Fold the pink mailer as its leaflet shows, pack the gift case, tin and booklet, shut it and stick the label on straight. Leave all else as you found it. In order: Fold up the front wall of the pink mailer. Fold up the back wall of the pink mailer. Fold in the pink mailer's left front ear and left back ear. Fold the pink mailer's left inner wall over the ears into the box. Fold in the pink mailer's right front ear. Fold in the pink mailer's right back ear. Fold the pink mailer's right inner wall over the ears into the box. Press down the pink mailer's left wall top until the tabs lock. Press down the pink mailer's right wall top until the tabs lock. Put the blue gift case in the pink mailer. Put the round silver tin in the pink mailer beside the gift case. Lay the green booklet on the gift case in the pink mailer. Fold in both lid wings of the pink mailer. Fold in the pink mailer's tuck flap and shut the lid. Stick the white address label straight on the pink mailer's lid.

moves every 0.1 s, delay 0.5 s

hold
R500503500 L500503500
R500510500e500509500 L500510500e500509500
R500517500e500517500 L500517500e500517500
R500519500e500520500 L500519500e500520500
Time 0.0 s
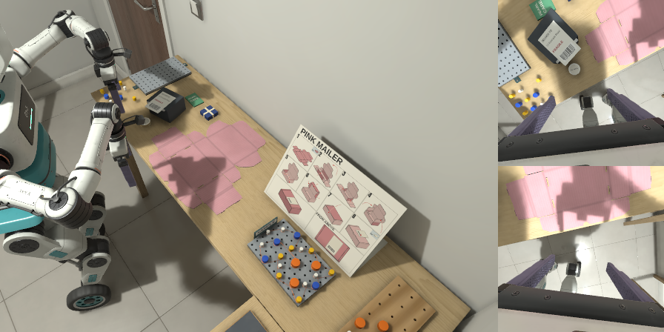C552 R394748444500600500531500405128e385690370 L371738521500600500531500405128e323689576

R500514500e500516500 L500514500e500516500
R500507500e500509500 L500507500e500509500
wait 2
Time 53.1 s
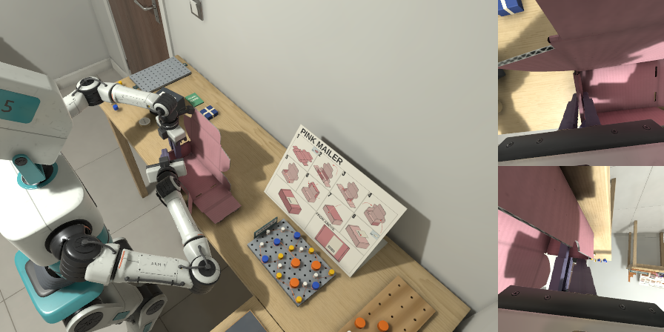C552 R417759474476539589404502474000e465739347 L426771480498600502563503422013e357711504

hold
hold
hold
hold
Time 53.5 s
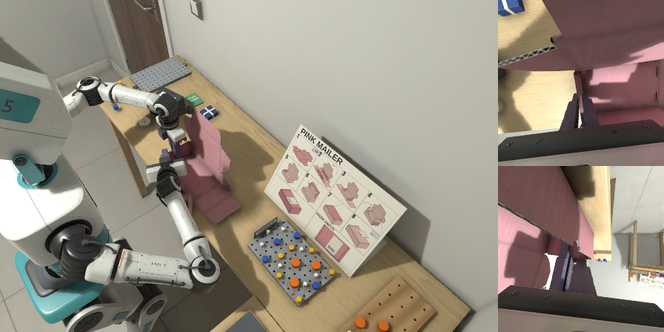C552 R417759474476539589404502474000e465739347 L426771480498600503563503422010e357711504

hold
hold
hold
R502512498 L501501501500500500495
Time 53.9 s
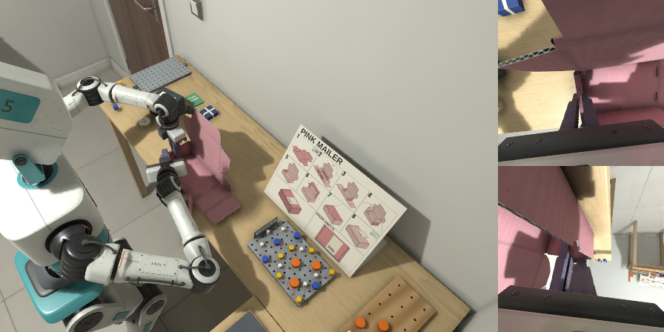C552 R417759474476539589404502474000e465739347 L426771480498600503563503422010e357711504

R503500497e506485505 L501501501500500500495
R508489492 L501501502500500500495
R514479485
R520480478
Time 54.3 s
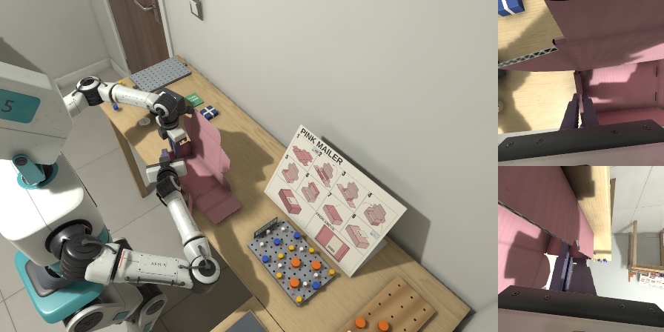C552 R417759474476540589404502474000e465739347 L426771480498600503563503422010e357711504

R525487475499500499514
R522495476497499499500
R518502478495498498540
R522506473493497497540
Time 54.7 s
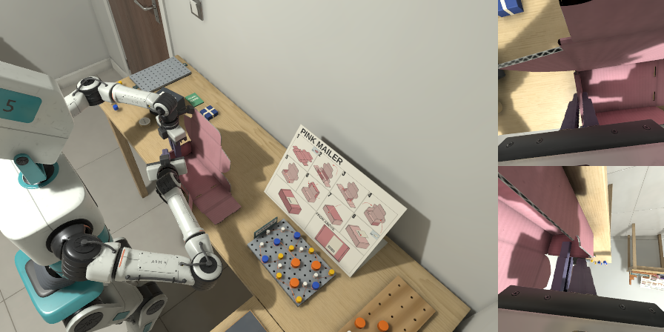C552 R420756472477544587403500474000e467732344 L427771480499600502563502422009e357711504

R528508465492496497540
R530507461491495497540
R530507461490494497540
R529507460490494497540
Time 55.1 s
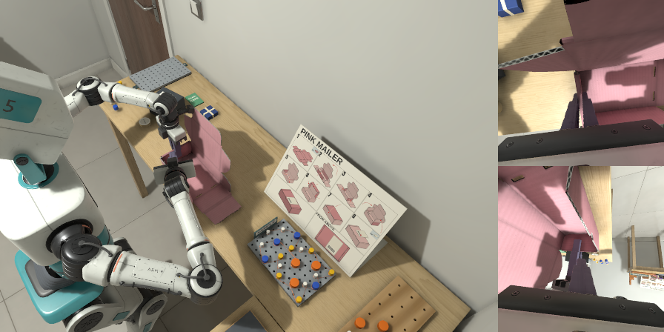C552 R428751462477547585403500474000e468725334 L427771480499600502563502422009e357711504

R530507459490494497540e492489480
R529508462491494497530
R526512467492495497500
R518528477
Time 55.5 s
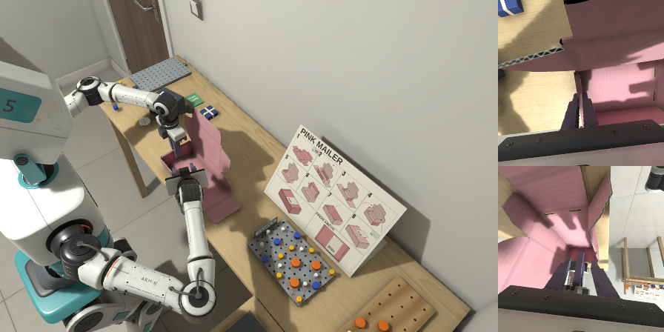C552 R440754447475557578405501469059e465719320 L426771480499600501563502422009e357711504

R512540490
R520531507
R529515521499499499500
R524506524500495500500
